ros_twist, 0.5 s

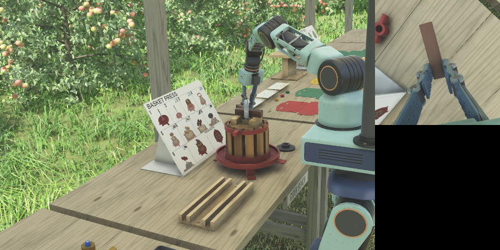R 558 -512 917, 18 -12 -98, -57 -82 0, 23. Base. Camera -276 1368 1509, 50 -81 -31, -86 -51 -6

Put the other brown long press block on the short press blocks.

twist: {linear: {x: -0.030, y: 0.242, z: 0.131}, angular: {x: 0.02, y: 0.01, z: 0.28}}
gripper: {position: 0.000}
cmd_vel: {linear: {x: 0.000, y: 0.000}, angular: {z: 0.000}}
